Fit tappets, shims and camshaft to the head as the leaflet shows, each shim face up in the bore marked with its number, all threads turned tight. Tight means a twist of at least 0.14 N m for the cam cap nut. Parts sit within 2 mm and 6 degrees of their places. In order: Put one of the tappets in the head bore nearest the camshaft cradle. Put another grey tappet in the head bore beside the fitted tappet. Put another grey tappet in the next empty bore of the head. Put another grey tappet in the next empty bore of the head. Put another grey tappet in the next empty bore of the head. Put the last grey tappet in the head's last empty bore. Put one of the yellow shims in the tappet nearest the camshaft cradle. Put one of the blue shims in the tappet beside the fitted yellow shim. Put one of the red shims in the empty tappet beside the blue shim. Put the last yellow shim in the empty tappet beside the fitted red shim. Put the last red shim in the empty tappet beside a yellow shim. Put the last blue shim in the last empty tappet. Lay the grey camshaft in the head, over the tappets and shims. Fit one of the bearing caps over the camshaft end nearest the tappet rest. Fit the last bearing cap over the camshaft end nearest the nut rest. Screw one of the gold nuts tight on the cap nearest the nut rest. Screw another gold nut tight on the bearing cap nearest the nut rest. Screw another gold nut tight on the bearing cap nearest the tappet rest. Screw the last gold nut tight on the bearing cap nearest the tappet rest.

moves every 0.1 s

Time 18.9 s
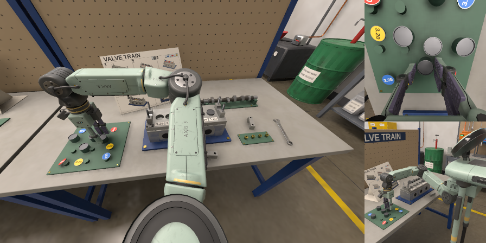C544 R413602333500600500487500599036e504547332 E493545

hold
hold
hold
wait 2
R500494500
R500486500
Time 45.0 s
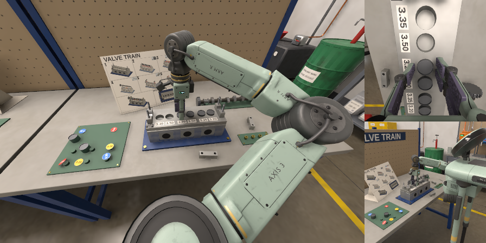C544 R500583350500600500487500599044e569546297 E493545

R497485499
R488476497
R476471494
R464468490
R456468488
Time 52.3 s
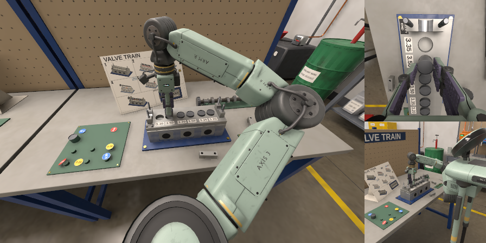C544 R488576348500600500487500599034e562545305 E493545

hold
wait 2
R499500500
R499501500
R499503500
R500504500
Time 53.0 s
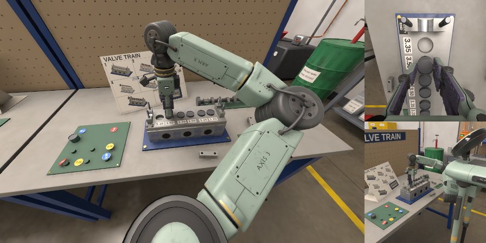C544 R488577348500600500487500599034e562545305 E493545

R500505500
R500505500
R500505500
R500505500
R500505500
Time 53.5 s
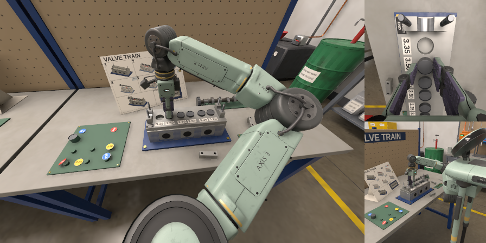C544 R488580348500600500487500599034e563546305 E493545

R500505500
R500505500
R500505500
R500504500
hold
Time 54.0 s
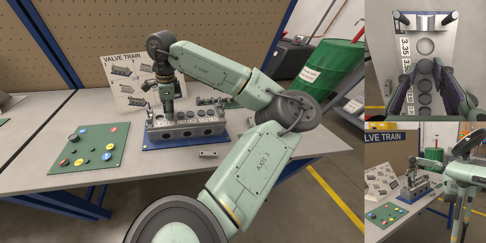C544 R488583348500600500487500599034e563548305 E493545

hold
R500501500500500500510
hold
hold
hold
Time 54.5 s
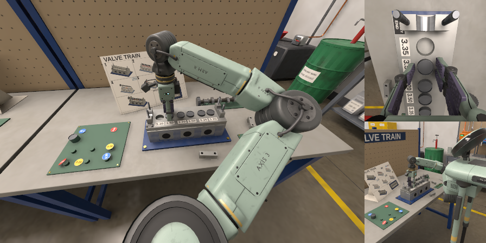C544 R488583348500600501487499599044e563548305 E493545

hold
hold
R500493500
R499485500
R493475499
R485469498
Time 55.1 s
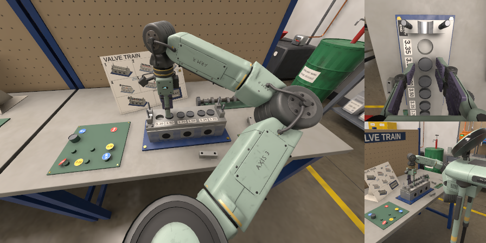C544 R486576348500600500487499599044e562545305 E493545

R474463497
R465463496
R456473495
R449485494
R445498493
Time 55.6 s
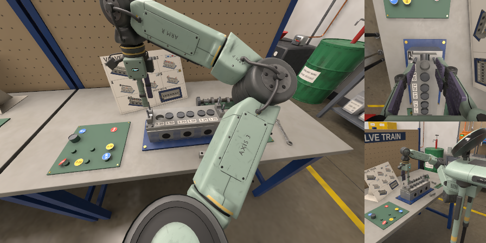C544 R465562345500600500487500599044e546533312 E493545

R445506493
R446512494
R447517494500500501500e460510524
R447520493e459515525
R448522494
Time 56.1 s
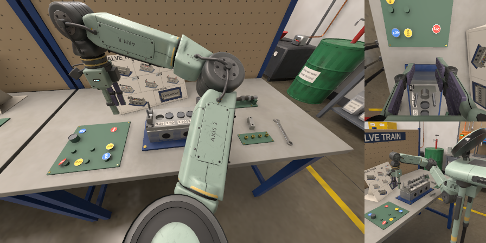C544 R440569342500600500487500599044e524534323 E493545

R448522494
R447523494
R447523494
R448522494
R448522493
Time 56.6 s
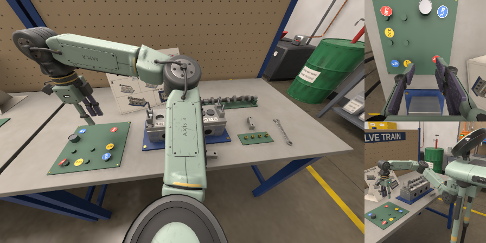C544 R411581338500600500487500599044e501537328 E493545

R448522494
R448522494
R448522494
R451521495
R457521496
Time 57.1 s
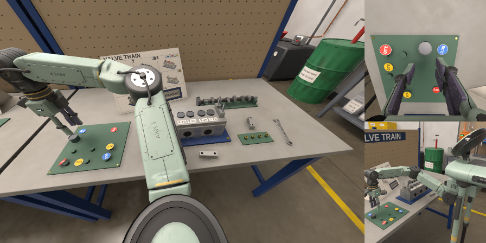C544 R386591335500600500487500599044e477543327 E493545

R471519497
R486516499
R496509501
hold
hold
hold
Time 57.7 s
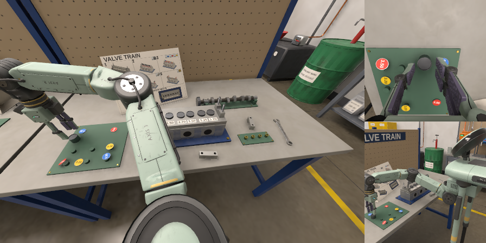C544 R380597334500600500487500599044e469546326 E493545

R501506499
R501512499
R501515499
R500514500
hold
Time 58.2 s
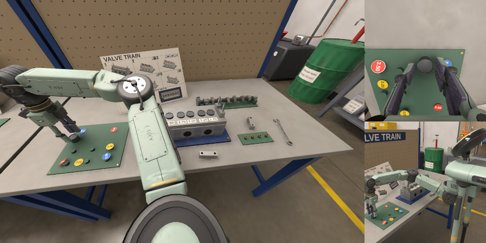C544 R380602334500600500487500599044e470549327 E493545

R500503500
hold
R500500500500500500487
hold
hold
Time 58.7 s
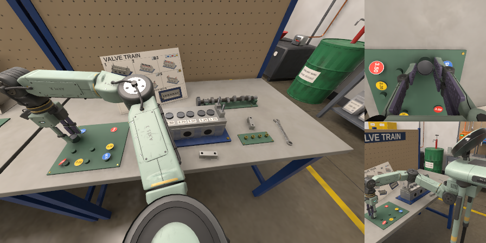C544 R380603334500600500487500599035e470549328 E493545

hold
hold
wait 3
R500493500
R501485500
R503476500
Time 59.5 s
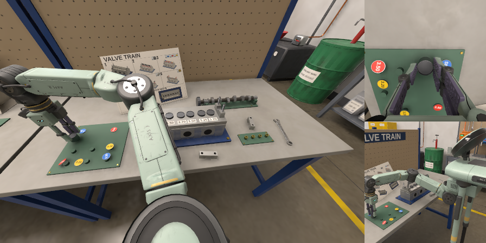C544 R380600334500600500487500599034e470548327 E493545

R507472501
R521472503
R535474504
R547475506
R551476506
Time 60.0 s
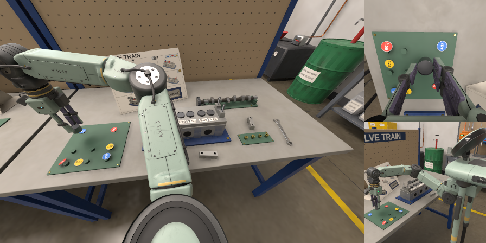C544 R393587336499600501487499599034e482540328 E493545

R553476507
R553476507
R551476507
R552476506
R553476507
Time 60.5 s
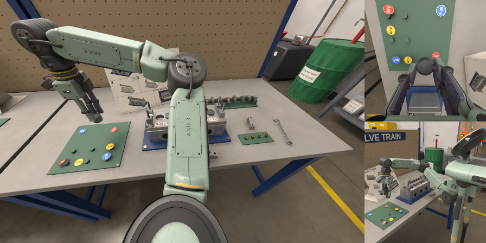C544 R419574339499600501487499599034e507535327 E493545

R553476507
R552476507
R554476506
R553477507
R553480507
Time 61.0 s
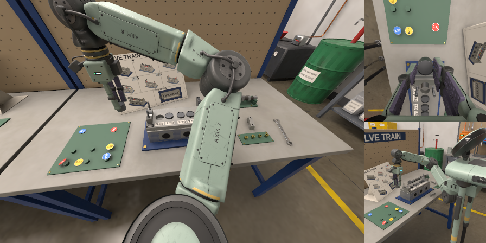C544 R446562342499600501487499599034e528532321 E493545

R555483507
R556489507
R553498507
R549509507
R535523505
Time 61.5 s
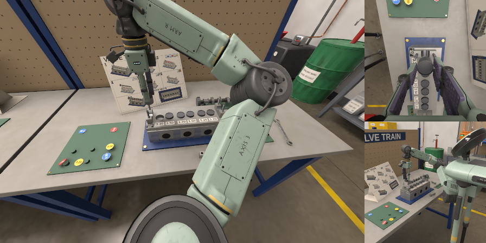C544 R473559346499600500487499599034e548537313 E493545

R518533503
R506535501
R502532500e510508496
R501525500e508497491
R501518500e506497493
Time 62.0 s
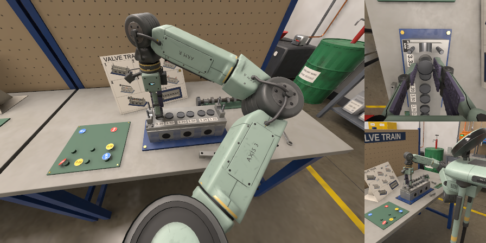C544 R478575347500600500487500599034e555542310 E493545

R500509500
hold
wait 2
R500500500
R500501500
R500503500
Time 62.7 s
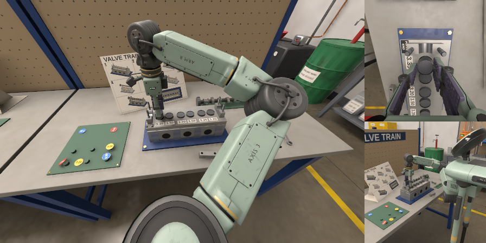C544 R478577347500600500487500599034e556543310 E493545

R500504500
R500505500
R500505500
R500505500
R500505500
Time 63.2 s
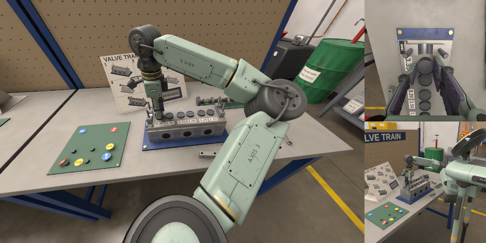C544 R478580347500600500487500599034e556544310 E493545

R500506500
R500506500
R500505500
R500505500
R500504500
